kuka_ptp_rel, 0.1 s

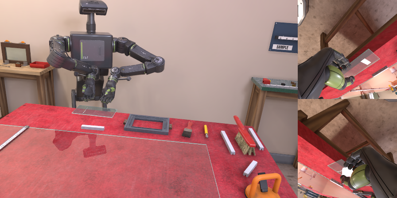R joints 86 3 -123 130 38 -114 -31, 371 -82 52, 95 -30 0, 0 0 -100, 23, tips 15 28 124, 21 66 125, 4 66 125, -12 66 122, -28 68 109. L joints 70 43 -106 134 5 -65 -97, 429 49 50, 86 -51 -1, 1 -1 100, 23, tips 15 -28 125, 21 -66 125, 4 -66 125, -13 -66 121, -28 -68 109. Torso joints 350. Base. Camera 1867 -165 593, -89 30 -35, 30 95 7

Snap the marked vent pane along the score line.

R: PTP_REL {A1 -0.58, A2 0.25, A3 -1.38, A4 -1.59, A5 -1.45, A6 1.63, A7 -0.28}
L: PTP_REL {A1 -1.52, A2 -0.55, A3 -0.03, A4 -2.31, A5 -1.80, A6 1.40, A7 0.90}
L: GRIP(23.0)
